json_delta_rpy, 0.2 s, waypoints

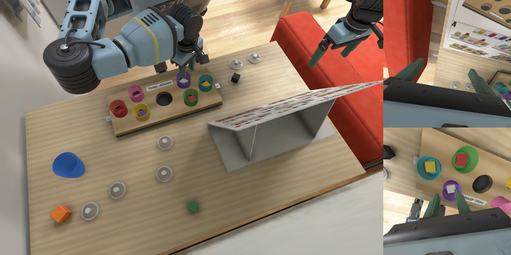R 324 -103 98, -1 -1 -100, 38 -92 0, 36. L 561 276 193, 0 -1 -100, -15 -99 1, 110. Base. Camera 784 -329 732, -37 19 -91, 48 88 -1

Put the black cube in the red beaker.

{"right": {"position": {"x": 16.3, "y": 47.4, "z": 4.6}, "rotation": {"roll": 0.0, "pitch": 0.0, "yaw": -1.2}, "grip": 0.42}, "left": {"position": {"x": -0.3, "y": 1.2, "z": 0.0}, "rotation": {"roll": 0.1, "pitch": 0.2, "yaw": 0.4}}, "base": {"forward": -0.4, "left": 0.0, "turn_left": 0.0}}
